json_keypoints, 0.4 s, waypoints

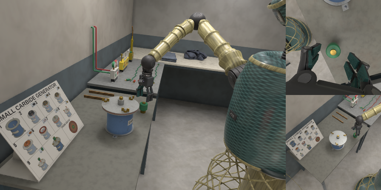R 572 -401 114, 0 0 -100, 64 -76 0, 79. Camera 699 770 660, -9 -91 -41, -99 5 10
{"arm": {"points": [571.7, -401.1, 234.2, 539.6, -363.4, 114.1, 603.6, -439.3, 114.3]}}

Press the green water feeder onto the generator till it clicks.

{"arm": {"points": [570.8, -401.7, 226.7, 538.7, -364.7, 106.4, 602.7, -440.6, 107.0]}}
